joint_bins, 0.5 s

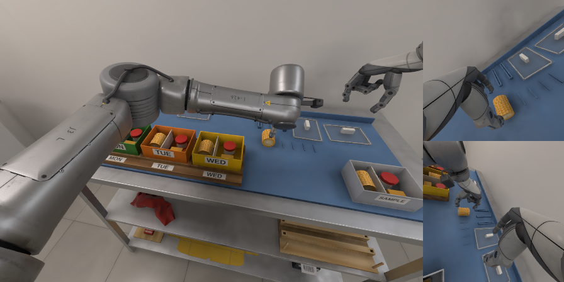R joints 81 98 -68 111 110 -57 -3, 596 -427 216, 0 0 -100, 82 57 0, 36, tips 13 15 134, 16 87 136, 7 47 80, -11 43 71. L joints 95 12 -82 85 57 -76 87, 650 -219 88, 0 0 -100, -98 21 0, 43, tips 12 -10 134, 16 -91 135, 7 -47 80, -11 -44 71. Torso joints 629. Base. Head 0 42. Camera 139 -4 484, 74 0 -67, 0 -100 0

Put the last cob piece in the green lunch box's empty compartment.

128 128 128 128 128 128 127 88 128 128 128 128 128 128 128 128 128 128 128 128 128 127 127 127 127 126 130 104 128 128 128 128 128 128 128 128 128 128 128 128 128 128 128 128 128 128
